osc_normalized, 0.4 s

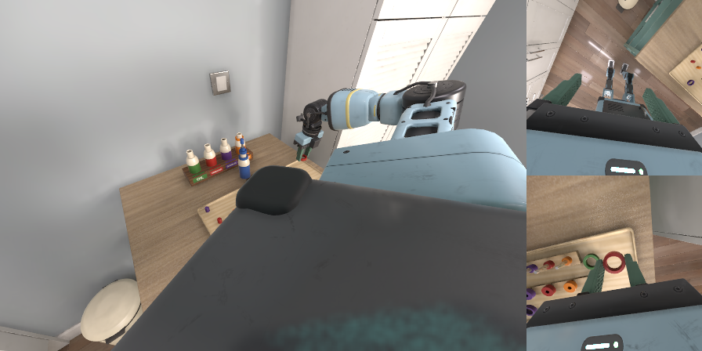R 264 -715 956, 12 -6 -99, -41 -91 0, 37. L 340 132 1274, 0 0 -100, 0 -100 0, 110. Base. Head -60 42. Camera 91 -72 1421, 37 -64 -67, -87 -50 0

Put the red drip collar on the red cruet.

[0.292, 0.173, 0.464, 0.000, 0.000, 0.000, 1.00, 0.000, 0.000, 0.000, 0.000, 0.000, 0.000, -1.00, 0.000, 0.000, 0.000, 0.000, 0.000]
